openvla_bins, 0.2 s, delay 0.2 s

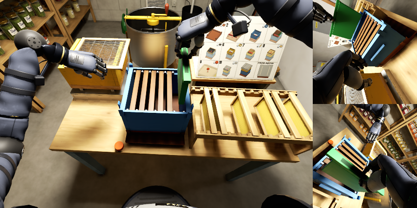R 98 -166 504, 1 44 90, -100 -4 3, 8, tips 15 30 124, 15 62 125, 7 44 63, -10 42 56, -22 42 51. L -250 -114 606, 1 20 98, -100 -3 2, 36, tips 15 -21 125, 21 -72 126, 4 -73 126, -12 -73 122, -27 -75 109. Base. Camera 699, 0 -59 -81

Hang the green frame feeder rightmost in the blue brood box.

128 128 128 128 128 128 0 128 128 128 128 128 128 128 128 128 128 128 128 128 128 128 128 128 128 128 128 128 96 128 128 128 128 128 128 128 128 128 128 128 128 128 128 128 128 128 128
